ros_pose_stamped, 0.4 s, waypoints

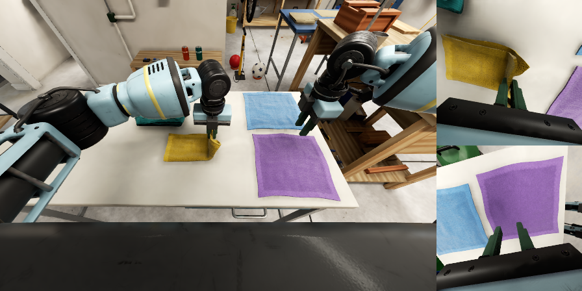R 495 -264 962, 0 0 -100, -100 0 0, 31. L 515 23 900, 0 5 -100, 1 -100 -5, 7. Base. Head 0 55. Camera 184 0 1304, 57 0 -82, 0 -100 0
right_pose: {position: {x: 0.4952, y: -0.2639, z: 0.9615}, orientation: {x: 0.706, y: -0.708, z: 0.000, w: 0.001}}
right_gripper: {position: 0.0314}
left_pose: {position: {x: 0.5155, y: 0.0228, z: 0.9001}, orientation: {x: -1.000, y: -0.005, z: -0.002, w: 0.026}}
left_gripper: {position: 0.0074}
base: {forward: 0.0000, left: 0.0000, turn_left: 0.000}
head: {pan: 0.000, tilt: 0.959}

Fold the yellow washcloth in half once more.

right_pose: {position: {x: 0.4952, y: -0.2638, z: 0.9615}, orientation: {x: 0.706, y: -0.708, z: 0.001, w: 0.001}}
left_pose: {position: {x: 0.5140, y: 0.0761, z: 0.9181}, orientation: {x: -0.997, y: -0.004, z: -0.004, w: -0.081}}
left_gripper: {position: 0.0076}
